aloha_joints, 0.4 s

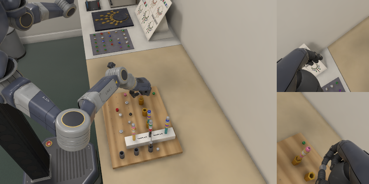R joints 43 86 -103 95 59 -46 46, 552 -121 162, 1 4 -100, 94 35 2, 2, tips 18 34 106, 19 58 108, 7 44 65, -10 42 58, -22 42 52. L joints 47 76 -28 93 52 -115 13, 505 338 417, 0 0 -100, -100 0 0, 96, tips 15 12 123, 21 -106 124, 4 -106 125, -13 -107 122, -28 -104 102. Torso joints 627. Base. Camera 390 -814 974, 15 65 -74, 97 -23 -1
[0.824, 1.334, -0.481, 1.626, 0.899, -2.015, 0.224, 1.00, 0.015, 0.012, 0.123, 0.021, -0.106, 0.124, 0.004, -0.106, 0.125, -0.013, -0.107, 0.122, -0.028, -0.104, 0.102, 0.751, 1.500, -1.797, 1.661, 1.024, -0.806, 0.808, 0.03, 0.018, 0.034, 0.106, 0.019, 0.058, 0.108, 0.007, 0.044, 0.065, -0.010, 0.042, 0.058, -0.022, 0.042, 0.052, 0.627, 0.000, 0.000, 0.000]

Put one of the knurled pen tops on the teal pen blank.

[0.823, 1.335, -0.481, 1.625, 0.899, -2.016, 0.225, 1.00, 0.015, 0.012, 0.123, 0.021, -0.106, 0.124, 0.004, -0.106, 0.125, -0.013, -0.107, 0.122, -0.028, -0.104, 0.102, 0.827, 1.461, -1.727, 1.469, 1.655, -0.744, -0.220, 0.01, 0.018, 0.037, 0.105, 0.019, 0.054, 0.107, 0.007, 0.044, 0.064, -0.010, 0.042, 0.058, -0.021, 0.041, 0.053, 0.626, 0.000, 0.000, 0.000]
